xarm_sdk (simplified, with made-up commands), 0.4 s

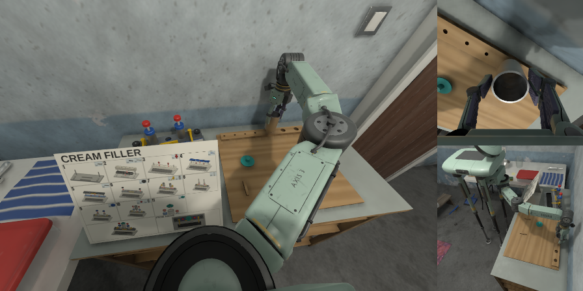R 800 -351 895, 0 0 -100, 51 -86 0, 69. Base. Head -7 47. Camera 235 -10 1341, 68 -9 -73, -13 -99 0
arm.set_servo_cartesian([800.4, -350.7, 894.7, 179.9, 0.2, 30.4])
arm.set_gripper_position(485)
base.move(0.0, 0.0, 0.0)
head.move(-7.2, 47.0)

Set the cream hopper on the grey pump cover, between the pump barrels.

arm.set_servo_cartesian([800.4, -350.5, 894.8, 180.0, 0.3, 30.5])
arm.set_gripper_position(331)
head.move(-7.1, 47.0)
